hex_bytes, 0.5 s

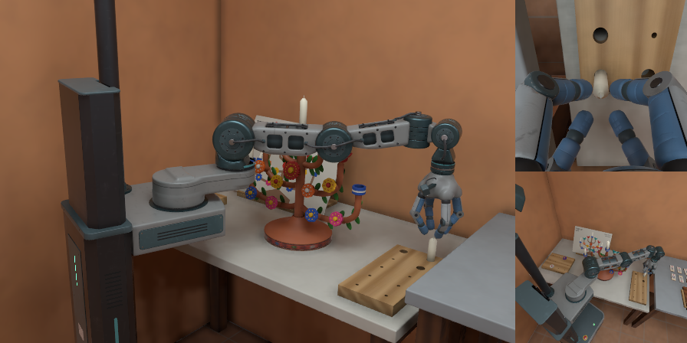R 488 588 1388, 0 100 1, -8 -1 100, 34, tips 0 -26 157, 26 0 158, 0 27 158, -27 0 157. Base. Camera 712, 1 30 95, 100 -2 0

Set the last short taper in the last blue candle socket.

8077F6A36824810802C9B800800800800800800800800800800800800800800800
